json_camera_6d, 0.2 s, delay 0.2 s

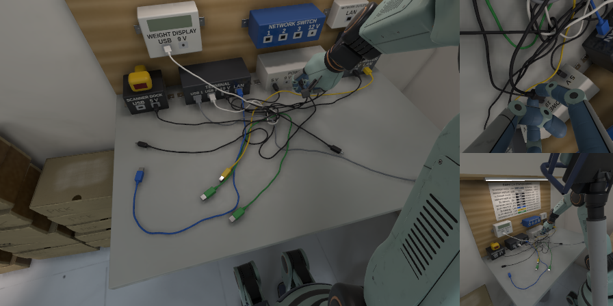R 216 -191 658, -18 13 97, -32 -94 7, 19, tips 0 29 103, 11 0 144, -12 0 144. Base. Head -15 56. Camera 1371, 0 -56 -83
{"arm": {"position": [0.216, -0.191, 0.658], "rotation": [-0.929, 0.302, -0.213, -0.323, -0.944, 0.069], "gripper": 0.019, "thumb": [0.000, 0.029, 0.103], "index": [0.011, 0.000, 0.144], "middle": [-0.012, 0.000, 0.144]}, "base": [0.000, 0.000, 0.000], "head": [-0.259, 0.976]}

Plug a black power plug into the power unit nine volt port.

{"arm": {"position": [0.229, -0.232, 0.695], "rotation": [-0.967, 0.208, -0.149, -0.218, -0.974, 0.055], "gripper": 0.015, "thumb": [0.000, 0.029, 0.102], "index": [-0.008, -0.003, 0.132], "middle": [0.009, -0.002, 0.133]}, "base": [0.000, 0.000, 0.000], "head": [-0.259, 0.976]}
